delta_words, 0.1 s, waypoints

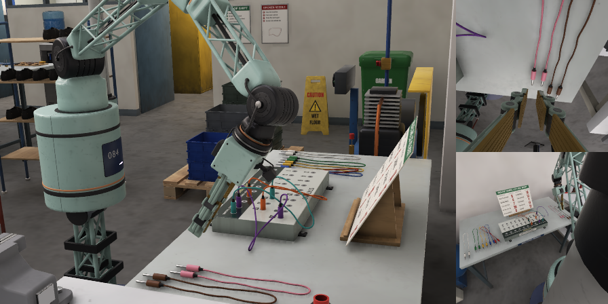R -82 507 1221, -50 85 17, -36 -3 -93, 21. Base. Camera 633, -1 26 96, 100 4 0

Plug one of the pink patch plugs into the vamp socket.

R right 2 down 35 near 2 tipaway 3 ccw 1 tipleft 6 B500500500
